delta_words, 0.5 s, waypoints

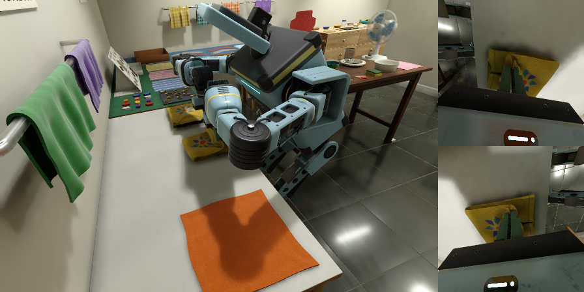R -75 487 909, 4 99 -11, 94 0 34, 4. L -25 487 776, -4 99 11, -94 0 -33, 5. Base. Camera 1349, -3 56 83, 100 5 0

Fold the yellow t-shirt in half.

R right 16 down 30 away 6 close 1 L right 17 down 29 away 6 tipaway 0 close 1 B500500500
